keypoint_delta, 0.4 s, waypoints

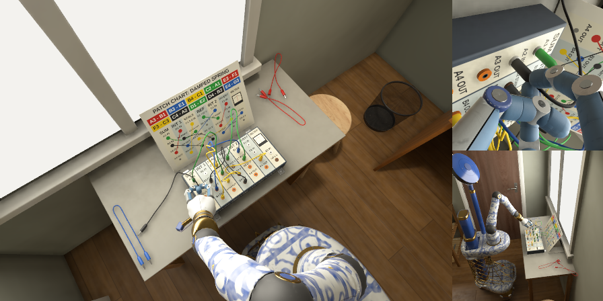R -84 913 219, -16 67 72, -15 -74 66, 17, tips 0 28 102, 6 7 143, -8 8 145. Base. Camera 995, 1 93 37, 100 -1 0

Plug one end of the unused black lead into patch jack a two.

R499509503504516485498492509t500500500i512507498m488507498 B500500500
